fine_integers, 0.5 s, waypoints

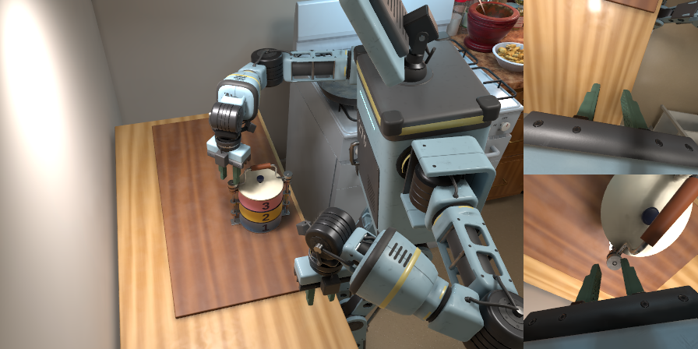R 463 -4 205, 1 1 -100, -84 54 0, 32. L 274 422 261, -1 0 -100, -99 -17 1, 35. Base. Camera 427 924 1097, -4 -72 -69, -100 5 0
46335,-420,20455,-14997,27476,46,3209,27386,42210,26066,23952,-20268,-87,3472,0,0,0

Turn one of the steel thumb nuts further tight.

45831,-143,19187,-14967,27492,44,2509,27403,42207,26053,23944,-20260,-113,3472,-2,-1,0
